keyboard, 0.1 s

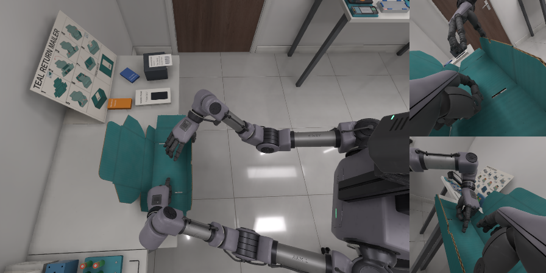R -64 794 294, -18 94 -30, -61 -35 -71, 96, tips 15 -18 120, 26 105 124, 5 106 126, -16 106 122, -39 99 105. L -131 868 119, -2 98 17, 8 18 -98, 0, tips 33 -78 94, 26 -110 122, 5 -40 64, -11 -37 59, -27 -36 55. Base. Camera 1667, 3 91 40, 100 -3 0

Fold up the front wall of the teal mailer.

R> a1 s1 x6 thumb 0 2 0
